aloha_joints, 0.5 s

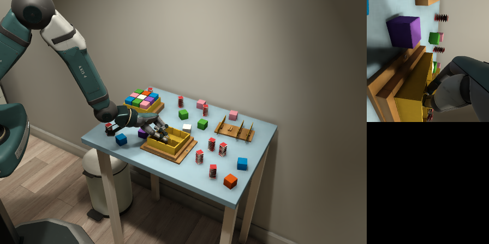R joints -4 35 129 -45 -60, 609 21 44, 59 -48 -65, 66 75 6, 0, tips 14 43 125, 16 55 126, 6 43 69. Torso joints 555. Base. Camera 460 -831 743, 20 78 -59, 97 -23 2
[-0.077, 0.615, 2.249, -0.789, -1.050, 0.00, 0.014, 0.043, 0.125, 0.016, 0.055, 0.126, 0.006, 0.043, 0.069, 0.555, 0.000, 0.000, 0.000]

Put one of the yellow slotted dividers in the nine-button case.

[-0.079, 0.629, 2.240, -0.793, -1.049, 0.00, 0.016, 0.048, 0.123, 0.017, 0.050, 0.124, 0.006, 0.043, 0.069, 0.555, 0.000, 0.000, 0.000]
